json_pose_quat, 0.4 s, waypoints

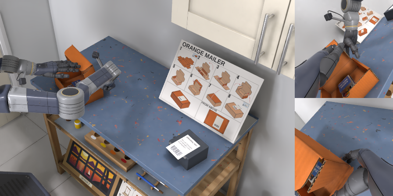R 569 -154 858, -44 52 -73, 90 25 -36, 92, tips 15 -7 125, 24 100 125, 6 100 126, -10 40 66, -21 39 60. L 446 -76 904, 40 -20 -89, -80 41 -45, 30, tips 56 -104 74, 27 -143 97, 5 -155 99, -18 -146 96, -39 -123 85. Base. Camera -169 -1323 2039, 50 54 -68, 74 -67 0
{"right": {"position": [0.569, -0.154, 0.858], "rotation": [0.360, -0.610, -0.703, -0.058], "gripper": 0.092, "thumb": [0.015, -0.007, 0.125], "index": [0.024, 0.100, 0.125], "middle": [0.006, 0.100, 0.126], "ring": [-0.010, 0.040, 0.066], "little": [-0.021, 0.039, 0.060]}, "left": {"position": [0.446, -0.076, 0.904], "rotation": [0.124, -0.509, 0.829, -0.196], "gripper": 0.030, "thumb": [0.056, -0.104, 0.074], "index": [0.027, -0.143, 0.097], "middle": [0.005, -0.155, 0.099], "ring": [-0.018, -0.146, 0.096], "little": [-0.039, -0.123, 0.085]}, "base": [0.000, 0.000, 0.000]}

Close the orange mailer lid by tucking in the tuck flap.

{"right": {"gripper": 0.091, "ring": [-0.010, 0.041, 0.066]}, "left": {"position": [0.432, -0.074, 0.895], "rotation": [0.114, -0.511, 0.831, -0.185], "gripper": 0.029, "index": [0.027, -0.144, 0.096], "middle": [0.005, -0.154, 0.102], "ring": [-0.018, -0.144, 0.098], "little": [-0.040, -0.123, 0.085]}}
